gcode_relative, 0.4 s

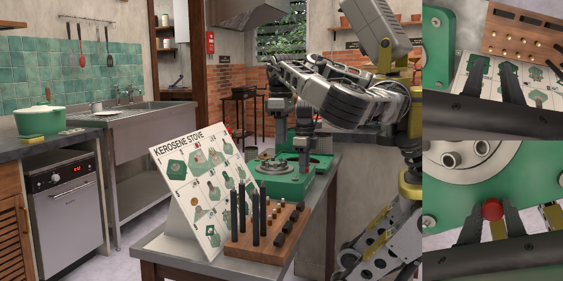R 304 68 840, 0 0 -100, -9 -100 0, 29. L 318 312 995, 0 0 -100, 0 100 0, 24. Base. Camera 34 1324 1207, 44 -87 -20, -90 -44 -4

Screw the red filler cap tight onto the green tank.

T1 G91 G1 X-0.4 Y-0.4 Z-0.2 A0.1 B-0.1 C-45.5 S0.0
